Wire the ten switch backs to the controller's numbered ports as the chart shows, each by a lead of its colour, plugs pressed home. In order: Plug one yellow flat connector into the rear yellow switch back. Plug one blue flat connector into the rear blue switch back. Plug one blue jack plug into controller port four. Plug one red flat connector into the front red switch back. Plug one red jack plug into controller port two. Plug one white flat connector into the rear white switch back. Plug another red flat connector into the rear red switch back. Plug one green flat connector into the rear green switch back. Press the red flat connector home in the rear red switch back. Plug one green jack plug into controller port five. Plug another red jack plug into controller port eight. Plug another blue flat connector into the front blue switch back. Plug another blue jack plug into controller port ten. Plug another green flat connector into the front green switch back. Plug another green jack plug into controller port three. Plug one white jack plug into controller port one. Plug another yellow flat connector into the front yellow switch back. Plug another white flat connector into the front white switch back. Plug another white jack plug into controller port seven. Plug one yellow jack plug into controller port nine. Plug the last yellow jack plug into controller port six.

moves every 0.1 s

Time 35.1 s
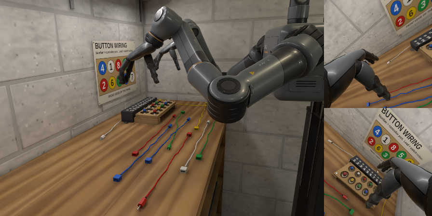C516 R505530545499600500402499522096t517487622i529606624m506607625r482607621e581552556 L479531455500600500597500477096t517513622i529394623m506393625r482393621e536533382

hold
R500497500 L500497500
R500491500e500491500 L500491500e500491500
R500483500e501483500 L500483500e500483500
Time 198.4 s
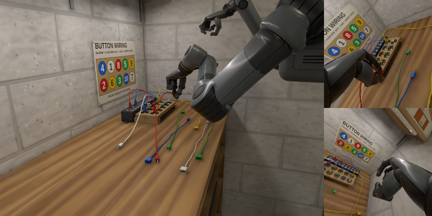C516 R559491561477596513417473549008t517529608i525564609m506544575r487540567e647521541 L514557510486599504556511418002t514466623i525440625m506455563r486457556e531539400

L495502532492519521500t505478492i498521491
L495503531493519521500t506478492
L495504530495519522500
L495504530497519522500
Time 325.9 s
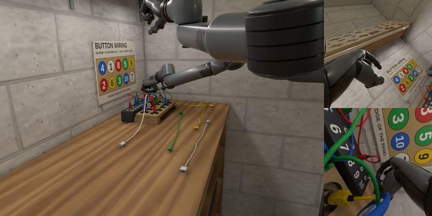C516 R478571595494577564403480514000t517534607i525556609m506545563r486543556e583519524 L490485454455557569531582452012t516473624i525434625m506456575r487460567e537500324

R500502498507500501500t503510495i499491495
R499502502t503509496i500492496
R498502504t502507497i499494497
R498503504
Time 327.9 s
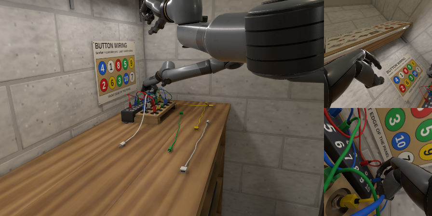C516 R478573591493587548403483517000t513536607i525556610m506545563r486543556e583518526 L490485454455557569531582452012t516473624i525434625m506456575r487460567e537500324

hold
Rt506514493i499485490
hold
R501502498503500500500
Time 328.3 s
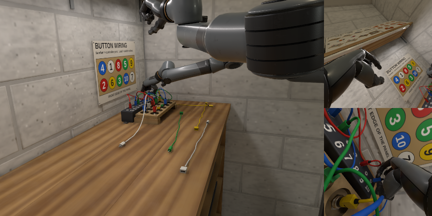C516 R478573591494587548403483517000t513536607i525556610m506545563r486543556e583517525 L490485454455557569531582452012t516473624i525434625m506456575r487460567e537500324

R501503498506500500500
R501504498506500500500
R501507499504500500500
R501508499502500500500
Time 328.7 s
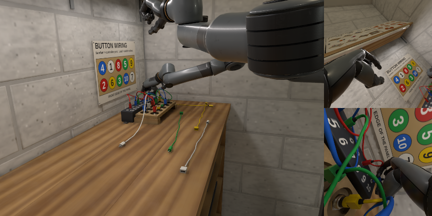C516 R478574591493583555403481516000t513536607i525556610m506545563r486543556e583519525 L490485453455557569531582452012t516473624i525434625m506456575r487460567e537500324

R501508499
hold
hold
hold
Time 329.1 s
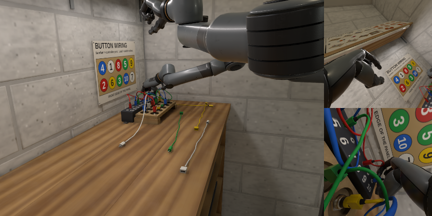C516 R478574591493583556403481516000t513536607i525556610m506545563r486543556e583519524 L490485453455557569531582452012t516473624i525434625m506456575r487460567e537500324

R502509499500500501500
R503511499500500502500
R503512499500500502500
R502512500
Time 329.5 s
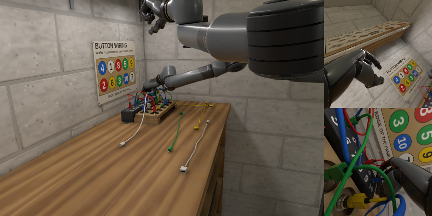C516 R478576591490582556404478515000t513536607i525556610m506545563r486543556e584521524 L490485453455557569531582452012t516473624i525434625m506456575r487460567e537500324

R502512500500500501500
R502511499500501502500
R502512499
R502512499500500500500
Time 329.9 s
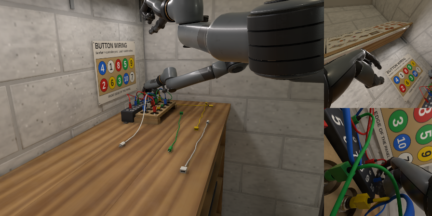C516 R478576591488581557405475516000t513536606i525556609m506545563r486543556e584522523 L490484453455557569531582452012t516473624i525434625m506456575r487460567e537500324

hold
R503511500
R502508500499500498500
R502505500499500497500
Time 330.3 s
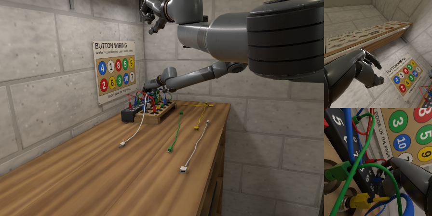C516 R478576590488582557404475515000t513536606i525556610m506545563r486543556e585522524 L490485453455557569531582452012t516473624i525434625m506456575r487460567e537500324

R501502500499500496500
R501499500499500496500
hold
hold
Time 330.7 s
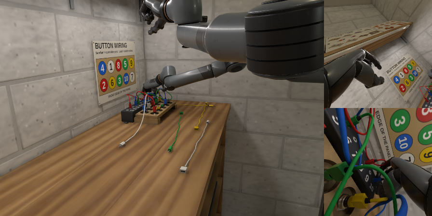C516 R478576591491582556403479515000t513536607i525556610m506545563r486543556e585521525 L489485454455557569531582452012t516473624i525434625m506456575r487460567e537500324

Rt506511495i499486492
Rt506513494i499485491
L501500500
Rt505505501i500494498m500499503r500499502 L502504504499499498500
Rt502489508i501511506m500500506r500499505 L505509509498498496500
Rt502477510i502527510m500498509r500500507 L508517518497496492500
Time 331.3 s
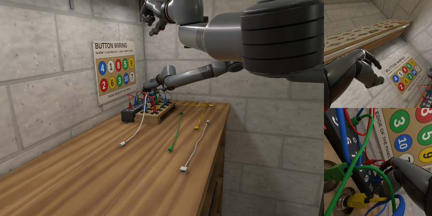C516 R478576590491582556403479515001t515534610i525558612m506544565r487542558e585521525 L491487455456560567534580451012t516473624i525434625m506456575r487460567e535499326

Rt500472508i503528507m500500507r500500507 L509526526496494488500
Rt502478504i502520503m500501509r500499505 L512534535494492484500
R501504502t504482503i501507501m500501508r500498503 L515540540494491481500
R502504501t505485502m500501507r500499502 L516543543495491480500e474529556
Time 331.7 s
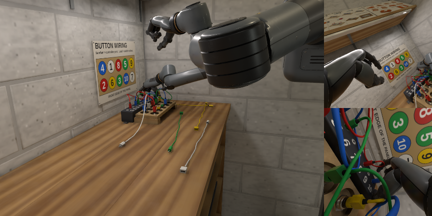C516 R478574590491582556403479515035t513513618i527586620m506544574r487541566e585521525 L495498466463571559553569451012t516473624i525434625m506456575r487460567e524506341

R502503501t506486501 L517544543496491480500e481527557
R503500499t506487501 L517544543497491479500
R503496496499501500500t506489500m500501501 L516543542498491479500
R502491494t506493500m500501500 L516543541500491479500
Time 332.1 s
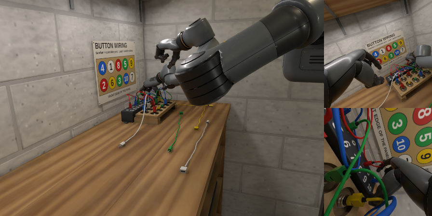C516 R479574589492583556403480515048t518501620i527587621m506544579r487540567e588522527 L503518484480583551578545457012t516473624i525434625m506456575r487460567e519519366

R500484493m500500498e510498510 L516542540501490479500e508523547
R501482492t499504500m500499497 L517540540503490479500e511521545
R501481493t497506500m500499497 L518536541504490479500e516520543
R501482495t496507499 L518529542506489478500e519518542
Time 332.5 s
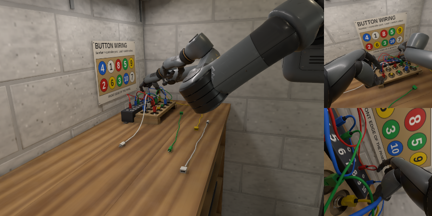C516 R479567586492583556403479516048t520501620i527587621m506544576r487540567e592521530 L512538505502585552595515472012t516473624i525434625m506456575r487460567e523529386

R500482496t497505499 L518524544507489478500e520515541
R501483497t498504499 L516520541507491481500e520511536
R501481496t499501500 L514519535507492484500e513503528
R502479496 L511525527505494490500e506498518
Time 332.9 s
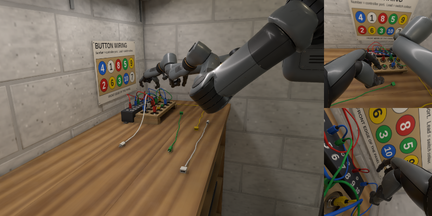C516 R479560584492583556403479516042t517507619i527587621m506544575r487540567e594519533 L519546521518578560598490484012t516473624i525434625m506456575r487460567e531533402

R504476495500500501500 L507531519503497495500e506501512
R509469494499500503500 L505535514502499498500e510506508
R515463493498500505500 L505538512e512508507
R524456491496499510500 L505539512e512507508
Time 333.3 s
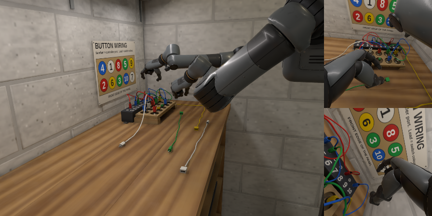C516 R483546581488583554404475516042t517506619i527587621m506544575r487540567e600518538 L523562531521574564598483488012t516473624i525434625m506456575r487460567e535534407

R532454489494499514500 L505537511e512506509
R537454487492499519500 L504533509
R540454485492499523500 L503528508
R542456484492499525500 L502520505
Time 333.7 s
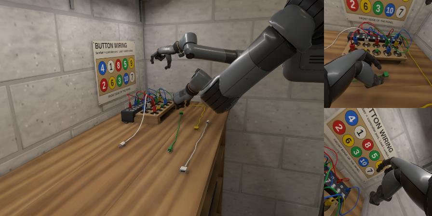C516 R495528576468583546412456518042t517506619i527587621m506544575r487540567e622520543 L525576535521574564598483488012t516473624i525434625m506456575r487460567e540536411

R542456484493499526500 L501512503
R541457484494499525500 L500505500
R541457484495499523500
R540457485496500519500 L499500499
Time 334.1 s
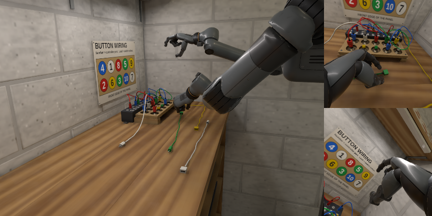C516 R514506567435567537436426522042t517506619i527586621m506544575r487540567e642529537 L526580536521574564598483488012t516473624i525434625m506456575r487460567e542537412

R537457486497500514500
R532461487499500509500
R526467489
R518476493500500501500
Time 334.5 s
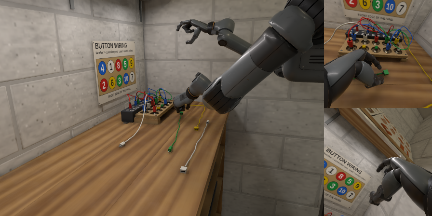C516 R527491562426558535447419524042t517506619i527586621m506544575r487540567e652529534 L526580536521574564598483488012t516473624i525434625m506456575r487460567e542537412

R510486496
R505493499
hold
R500500500
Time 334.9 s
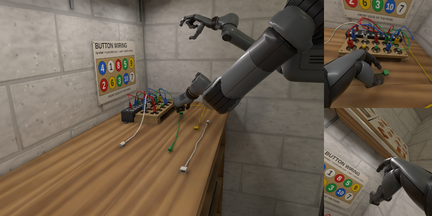C516 R531485561426558535447419524042t517506619i527586621m506544575r487540567e654527535 L526580536521574564598483488012t516473624i525434625m506456575r487460567e542537412

Re501499501
hold
hold
L499502503500499500500
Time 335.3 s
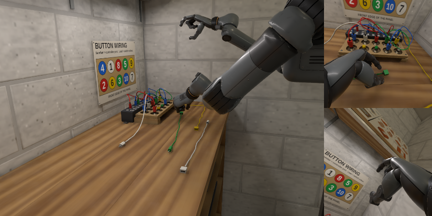C516 R531485561426558535447419524042t517506619i527586621m506544575r487540567e654527535 L526580536521574564598483488012t516473624i525434625m506456575r487460567e542537412

L499504507500498500500
L499507512500496500500e503491515
L498510515500494500500e502486521
L498511514500494500500e504486521
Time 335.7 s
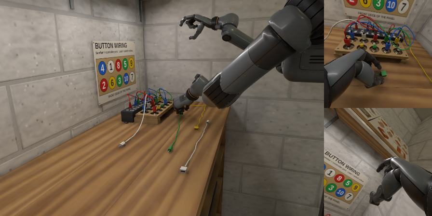C516 R531485561426558535447418524042t517506619i527586621m506544575r487540567e654527535 L525583541517574565598483494012t516473624i525434625m506456575r487460567e543534418

L498511511500496500500e504489518
L499510506500498500500e503492512
L500509502e501495506
L500507500e499496503
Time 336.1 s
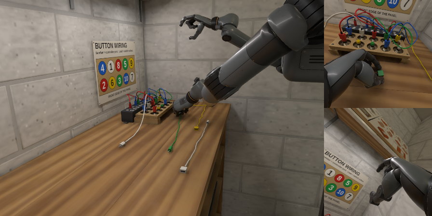C516 R531485561426558535447418524042t517506619i527586621m506544575r487540567e654527535 L525588544515574566598483498012t516473624i525434625m506456575r487460567e545530424

L499505499e498497502
hold
hold
hold
Lt500494500i499503501
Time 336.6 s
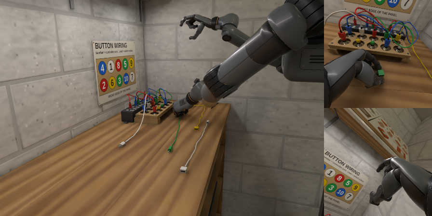C516 R531485561426558535447418524042t517506619i527586621m506544575r487540567e654527535 L525589544515574566598483498011t517473624i525434625m506456575r487460567e544529424

hold
Lt500494500i499505500
Lt500494499i499507499
Lt500494499i500506499
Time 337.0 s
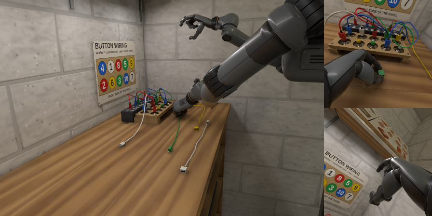C516 R531485560426558535447418524042t517506619i527586621m506544575r487540567e654527535 L525589544515574566598483498005t517468624i525438625m506456575r487460567e544529424

Lt500492497i499509497m500500499r500500499
Lt501484495i498516494m500500497r500500497
Lt502477491i498522490
Lm500500497r500500497
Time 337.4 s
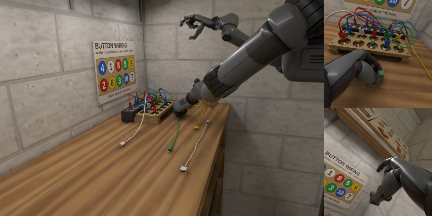C516 R531485561426558535447418524042t517506619i527586621m506544575r487540567e654527535 L525589544515574566598482497003t517467623i525440625m506456572r487460564e544529424

Lm500500497r500500497e498498501
L499503499m500500497r500500497
Lm500500497r500500497
hold
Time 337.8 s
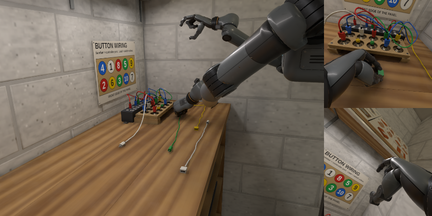C516 R531485561426558535447418524042t517506619i527586621m506544575r487540567e654527535 L525589544515574566598482497002t516467623i525440625m506456568r487459560e543528425

Lt504478492m500500497r500499497
hold
Lm500500497r500499498
hold
Lm500499498r500499499
L498503499
L498501499
